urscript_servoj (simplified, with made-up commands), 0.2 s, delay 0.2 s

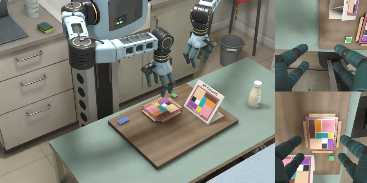R joints 92 39 -94 114 -90 87 83, 410 -99 156, 0 0 -100, -99 13 0, 64, tips 19 -40 131, 19 40 131, -19 40 131, -19 -40 131. L joints 101 45 -101 117 -84 84 -26, 409 133 175, 0 0 -100, -13 -99 0, 45, tips 18 31 131, 19 -31 131, -19 -31 131, -19 30 131. Torso joints 636. Base. Camera 1294 -1113 1154, -56 56 -61, 71 71 0
right: servoj([1.5973, 0.6747, -1.6395, 1.9866, -1.5740, 1.5146, 1.4410])
right: rq_move(108)
right: set_thumb([0.019, -0.040, 0.131])
right: set_index([0.019, 0.040, 0.131])
right: set_middle([-0.019, 0.040, 0.131])
right: set_ring([-0.019, -0.040, 0.131])
left: servoj([1.7697, 0.7859, -1.7641, 2.0430, -1.4693, 1.4583, -0.4617])
left: rq_move(153)
left: set_thumb([0.018, 0.031, 0.131])
left: set_index([0.019, -0.031, 0.131])
left: set_middle([-0.019, -0.031, 0.131])
left: set_ring([-0.019, 0.030, 0.131])
set_torso([0.636])
set_base([0.000, 0.000, 0.0000])

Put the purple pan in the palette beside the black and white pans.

halt
